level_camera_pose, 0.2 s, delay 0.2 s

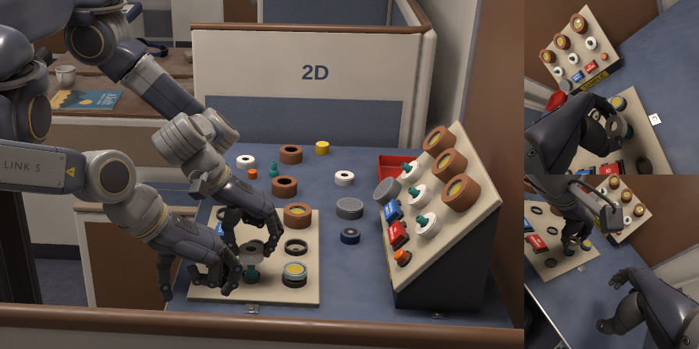R -94 568 746, 0 100 0, 96 0 27, 68, tips 15 5 124, 24 88 126, 6 88 126, -10 40 66, -22 39 59. L -18 622 932, 0 100 0, -99 0 -10, 37, tips 15 -20 124, 24 -73 125, 6 -72 125, -10 -43 56, -22 -42 51. Base. Camera 699, 0 46 89, 100 0 0
R476642437500600500596500527068t500500500i500500500m500500500r500500500l500500500 L496655483500600500401500490037t500500500i500500500m500500500r500500500l500500500 B500500500

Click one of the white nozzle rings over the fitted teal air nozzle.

Rm500501500 L495659483501600505401502490021t505454479i497525492m499522491r500500501l501501500
